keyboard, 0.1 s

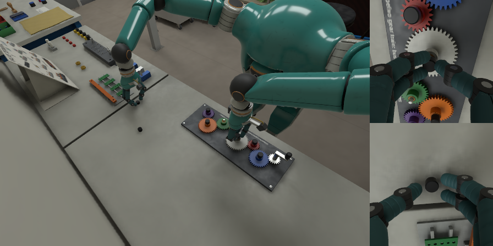R -287 616 625, -5 100 -5, -70 -7 -71, 23, tips 0 -20 145, 12 20 147, -12 19 146. L 129 575 374, 6 100 5, -70 8 -71, 6, tips 0 13 145, 12 -9 146, -12 -12 146. Base. Camera 639, -8 79 61, 99 10 0

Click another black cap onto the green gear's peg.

R> f1 L> f3 x6
